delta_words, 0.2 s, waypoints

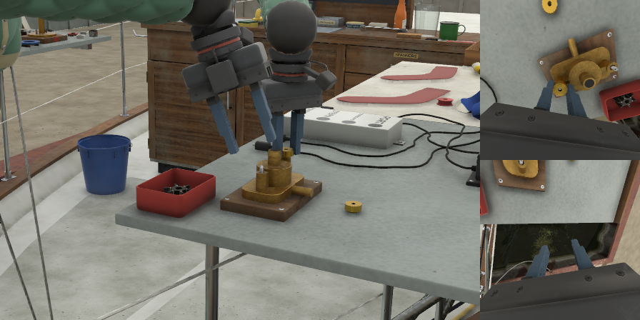R 19 261 953, 35 93 -12, 92 -36 -16, 44. L 86 343 1196, 0 100 0, -88 0 -48, 25. Camera 424, 0 29 96, 100 -2 0

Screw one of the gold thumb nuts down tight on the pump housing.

R right 0 L left 1 down 1 tipaway 0 open 11
